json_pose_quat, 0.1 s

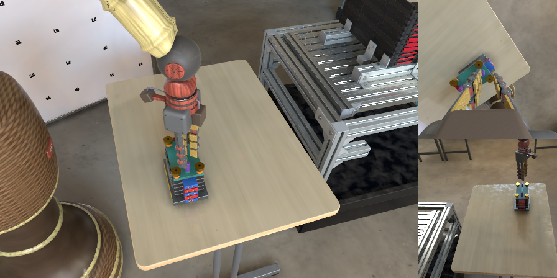R 568 -184 894, 1 0 -100, -50 -87 0, 30. Camera 512 -713 1538, 14 66 -74, 98 -20 1
{"arm": {"position": [0.568, -0.184, 0.894], "rotation": [0.000, 0.966, -0.259, 0.003], "gripper": 0.030}}

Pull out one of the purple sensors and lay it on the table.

{"arm": {"position": [0.569, -0.181, 0.891]}}
